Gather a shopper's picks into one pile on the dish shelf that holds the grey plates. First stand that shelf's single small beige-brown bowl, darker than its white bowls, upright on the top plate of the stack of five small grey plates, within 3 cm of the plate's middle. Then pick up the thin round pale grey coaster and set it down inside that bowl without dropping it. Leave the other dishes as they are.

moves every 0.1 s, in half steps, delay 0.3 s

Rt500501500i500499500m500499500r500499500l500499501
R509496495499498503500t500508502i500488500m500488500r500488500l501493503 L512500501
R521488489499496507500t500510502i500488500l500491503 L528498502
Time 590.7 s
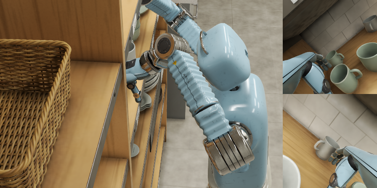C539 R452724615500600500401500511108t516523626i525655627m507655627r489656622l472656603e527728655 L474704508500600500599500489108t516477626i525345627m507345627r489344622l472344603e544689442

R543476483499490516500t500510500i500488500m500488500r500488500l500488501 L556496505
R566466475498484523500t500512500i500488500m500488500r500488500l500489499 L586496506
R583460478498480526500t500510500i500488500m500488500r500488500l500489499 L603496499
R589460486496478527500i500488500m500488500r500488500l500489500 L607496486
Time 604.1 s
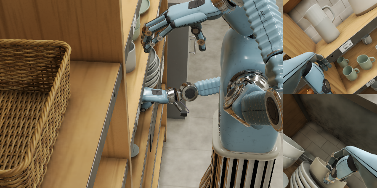C539 R478799598444583492418444488006t517574628i525599628m508594628r489598623l473599606e605766619 L516655500500600500599500489108t516477626i525345627m507345627r489344622l472344603e572649433

Rt500501500
Rl499501500
hold
Rt499496499
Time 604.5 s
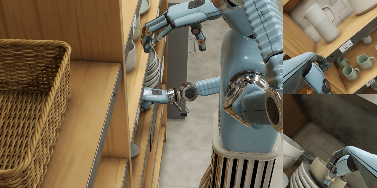C539 R478799598444583492418444488025t516567628i525610627m507608627r489610623l473612606e605766619 L516655500500600500599500489108t516477626i525345627m507345627r489344622l472344603e572649433

Rt500502498
Rt500502499
hold
hold
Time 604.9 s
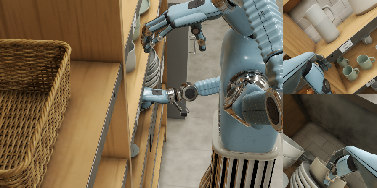C539 R478799598444583492418444488027t516566627i525610627m507609627r489610623l472613606e605766619 L516655500500600500599500489108t516477626i525345627m507345627r489344622l472344603e572649433

hold
R499486498500502496500t500498500i500502500m500502500r500502500l500502500
R498470496500504491500t500497500i500503500m500503500r500503500l500504500
R500454491500508487500m500503500l500503500
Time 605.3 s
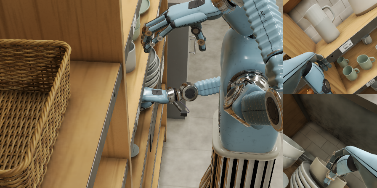C539 R478799598444583492418444488024t516569626i525610627m507609627r489610623l472613606e605766619 L516655500500600500599500489108t516477626i525345627m507345627r489344622l472344603e572649433

R506448486499512480500t500494501i500505500m500505500r500505500l500505500
R521464467501516475500e498520360
R531486451502516474500m500503500e504504385 L500500500
R522496464501512484500e510496461
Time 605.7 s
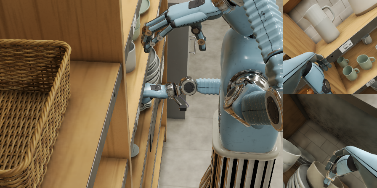C539 R478792597451587494414451491029t516567626i525612627m507612627r489613623l472616606e607770605 L516655500500600500599500489108t516477626i525345627m507345627r489344622l472344603e572649433

Re510496542
Re507494580
R499500503500498500500e501492585
Re498490584
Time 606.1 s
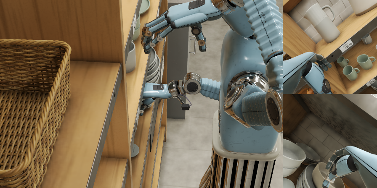C539 R483789589464593499407464500038t516562627i525616627m507616627r489617623l472620606e607772584 L516655499500600500599500489108t516477626i525345627m507345627r489344622l472344603e572649433

Re493488582
Re489484580
R508502485499504494500t500496500i500504500m500504500r500504500l500504500e490490546
R525506456500510482500e496508475
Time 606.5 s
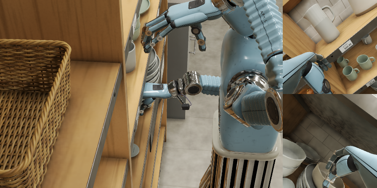C539 R483789590464593499407464500038t516562627i525616627m507616627r489617623l472620606e608771601 L516655500500600500599500489108t516477626i525345627m507345627r489344622l472344603e572649433

R536516434501514475500t500493500i500507500m500507500r500507500l500507500e500520417
R533532429501516470500e492522414
R524548434498514470500t500493500i500506500m500506500r500506500l500505500e473518451
R515564445496512471500e454516490
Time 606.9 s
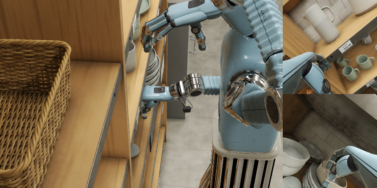C539 R487790584472596500404472505044t516559627i525620627m507620627r489620623l472623606e607770608 L516655500500600500599500489108t516477626i525345627m507345627r489344622l472344603e572649433

R508564458498510474500t500495500i500503500m500503500l500503500e449514510
R505546470497506481500e455510518
R504526482499504489500e470506515
R501512493
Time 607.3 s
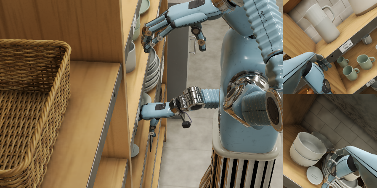C539 R492802571493600501401493516056t516553628i525626627m507626627r489627623l472629606e602774596 L516655500500600500599500489108t516477626i525345627m507345627r489344622l472344603e572649433

R500502500
hold
hold
Rt500499500i500501500
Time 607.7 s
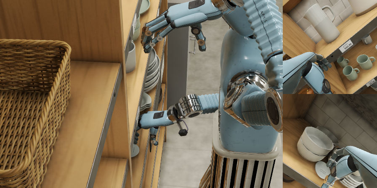C539 R493807567500600501402500518059t516551628i525627627m507627627r489627623l472631606e595775598 L516655500500600500599500489108t516477626i525345627m507345627r489344622l472344603e572649433

Rt500493501i499507501m499487498r500495499l500499500
Rt500487502i495516502m498464487r499476495l501485502
Rt500480500i494522500m499454473r500451476l505450491
Rt500480498i493518499m502460463r502447458l507437469
Rt500484497i496511498r502467461l505453458
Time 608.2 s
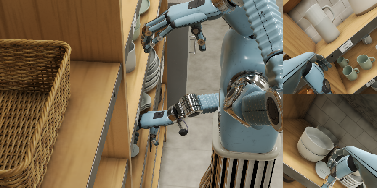C539 R493807567500600500402500518061t516548629i524632628m506618626r489623622l473630607e596775598 L516655500500600500599500489108t516477626i525345627m507345627r489344622l472344603e572649433

Rt500489498m501492487r501488480l503481470
Rm500497492r501498494l502496486
Rt500497499r500499497l501499495
Rm500499497r500499497
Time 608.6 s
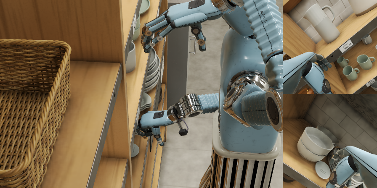C539 R493807567500600501402500518069t516527627i517653628m507572589r490567582l478565578e596775598 L516655500500600500599500489108t516477626i525345627m507345627r489344622l472344603e572649433

Rr500499497l501500498
Rt500501500r500499497
hold
hold
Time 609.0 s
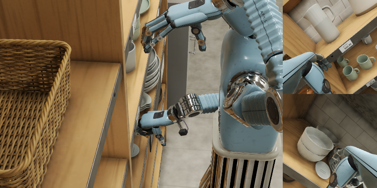C539 R493807567500600500402500518074t516522626i517655627m507569582r490564575l479561564e596775598 L516655500500600500599500489108t516477626i525345627m507345627r489344622l472344603e572649433

R489510501t500502501i500498501r500500498
R476520501t500505501i500493502m500500498r500500497l500500499
R460532500497500499500t500502500i500497501m500500499r500500499l501500500
R450540503t500501499i500500499m500500501l501500501
R453534504m500500501
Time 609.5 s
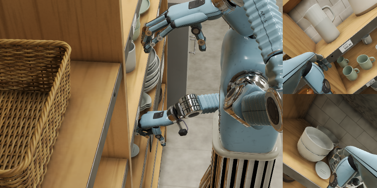C539 R493808567500600501402500518072t516523627i517654628m507569582r490563573l480561562e595775598 L516655500500600500599500489108t516477626i525345627m507345627r489344622l472344603e572649433

R462524506e459502516
R475518504
R487520505
R496518500
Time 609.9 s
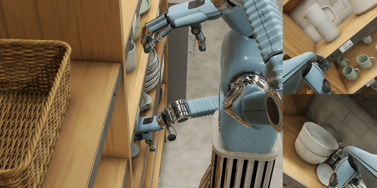C539 R483815568501600499402501518068t516526626i517652628m507569582r491563572l480561562e587777598 L516655500500600500599500489108t516477626i525345627m507345627r489344622l472344603e572649433

R500514500501498502500
R507510501500496504500
R515508503501494506500
R518506504501494511500
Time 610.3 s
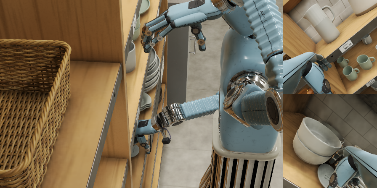C539 R479819568500600499402501518068t516526626i517652627m507569581r491563572l480561562e583777600 L516655500500600500599500489108t516477626i525345627m507345627r489344622l472344603e572649433

R520508503502494513500t500504501i500494500
R519510502503494514500t500507502i500488500
R517508503501492515500t500511500i500488500
R517506503499492512500t500512500i500494500
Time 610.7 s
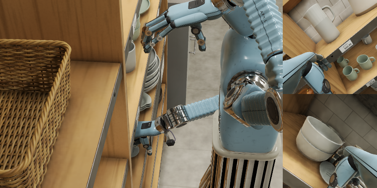C539 R481821569495600500401495514068t516526626i517652627m507569581r491563572l480561562e587776602 L516655500500600500599500489108t516477626i525345627m507345627r489344622l472344603e572649433

R517504503500494509500i500494501
R512504501t500500502i500494501m500500499r500500498l500500499
Rt500502501i500487502m500499496r500499496l500500497
Rt500510500i501479502l501500496
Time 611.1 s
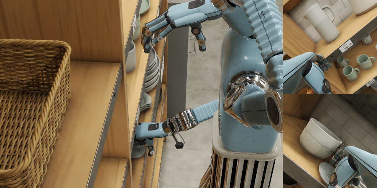C539 R485822569485599501402485509051t517538627i517641627m507569581r491563572l480561562e595774604 L516655500500600500599500489108t516477626i525345627m507345627r489344622l472344603e572649433

R501502502t500511499i501478501m500499496r500500496l501500496
Rt500511499m500499496r500500496l501500497
Rm500499496r500500496l501500497
Rm501499496r500500496l500500497
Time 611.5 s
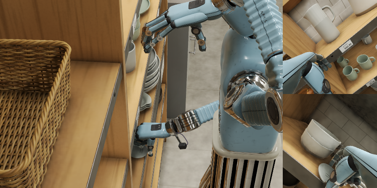C539 R486822569482598501402482508044t516541630i516634628m507568578r491562569l479561559e597774604 L516655500500600500599500489108t516477626i525345627m507345627r489344622l472344603e572649433

Rt500510501i501482501m501500496r499500496l500500497
Rt500507501i501486501m500500496r499500496l500500497
Rt500505501i500489501m500500496r499500497l500501497
Rt500503500i500491500m500500496r500501497
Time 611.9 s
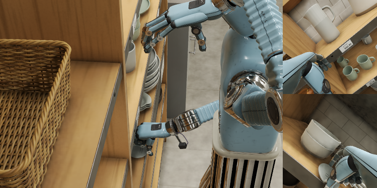C539 R486822569482598500402482508044t516540628i516634628m507567574r491562565l479561555e597774604 L516655500500600500599500489108t516477626i525345627m507345627r489344622l472344603e572649433

R501502502t500502500i500492500m500500497l500501498
R501500502i500493500m500501497r500502498
R501498502t500503500i500494500
R500496500t500502500i500495500r499502499
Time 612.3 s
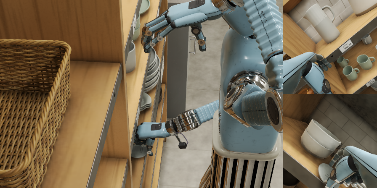C539 R486822569483598500402483508045t516539628i516635628m507568569r490562560l478562552e597774604 L516655500500600500599500489108t516477626i525345627m507345627r489344622l472344603e572649433

R500492500r499502499
R500490500t500505501i501493501
R500484500
R498478501t500505501e495498512
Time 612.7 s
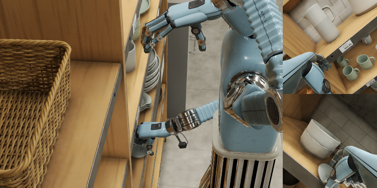C539 R486822570483599501402483508047t516539627i516635627m507569566r491563558l478563551e597774604 L516655500500600500599500489108t516477626i525345627m507345627r489344622l472344603e572649433

R498466501i500496500
R497450499t500504500i500496499
R496440500t500503500i500496500
R494434501503500501500t500504500i500495500
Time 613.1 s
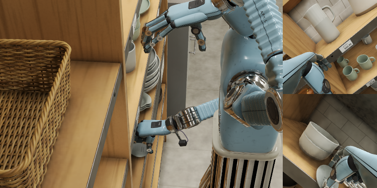C539 R486819570483599501402483508042t516541628i517631628m507569566r490565558l478563551e596773605 L516655500500600500599500489108t516477626i525345627m507345627r489344622l472344603e572649433

R492432506502500504500i500501500m500500516r500498514l502498512
R493454508
Rt500503499
hold
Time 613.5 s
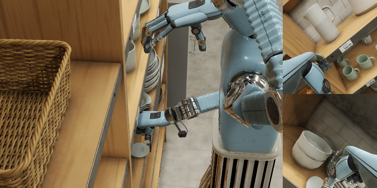C539 R485806570483598501402483508035t517545628i517625628m507569566r490565558l478563551e595773607 L516655500500600500599500489108t516477626i525345627m507345627r489344622l472344603e572649433

R500500500t499498500i500505500
R502510499501500502500t499486499i500517500
R506526499500502504500t499482501i500520500
R509540500501504506500t500490500
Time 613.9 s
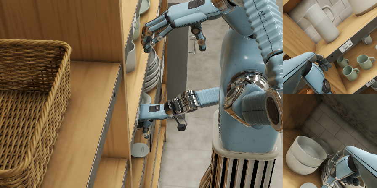C539 R484800571481598501402481508033t517549628i517627628m507569581r490563571l479560563e593773608 L516655500500600500599500489108t516477626i525345627m507345627r489344622l472344603e572649433

R511548499501504506500t500496499
R511550499499502507500t500496498
R511548499499502507500
R508542498t500498499
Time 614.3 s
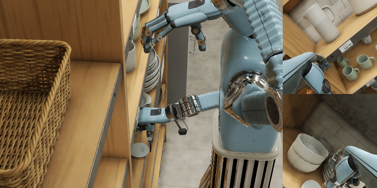C539 R485805571479598502403479509058t516534629i516647628m507569582r490563571l479561563e597773606 L516655500500600500599500489108t516477626i525345627m507345627r489344622l472344603e572649433

R504534498501502502500
R501530502t500499500e499502494
R501526502500500500500
R500522500
